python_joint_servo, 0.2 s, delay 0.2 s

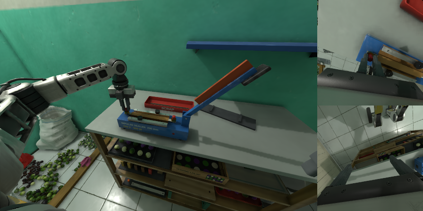R joints 129 66 -102 125 -64 100 -120, 319 -251 221, 0 0 -100, 0 100 0, 110. L joints 83 61 -76 89 87 -98 -133, 473 361 106, 0 -1 -100, 33 -94 1, 15. Torso joints 383. Base. Camera 122 34 425, 77 32 -56, 38 -93 0
right.servo_j([2.248, 1.149, -1.784, 2.184, -1.114, 1.744, -2.099])
right.gripper.move(0.110)
left.servo_j([1.456, 1.067, -1.318, 1.551, 1.516, -1.718, -2.328])
left.gripper.move(0.015)
torso.move(0.383)
base.move(0.000, 0.000, 0.000)

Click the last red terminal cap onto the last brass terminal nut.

right.servo_j([2.245, 1.142, -1.785, 2.178, -1.115, 1.743, -2.099])
left.servo_j([1.428, 1.065, -1.325, 1.543, 1.505, -1.686, -2.336])
left.gripper.move(0.000)
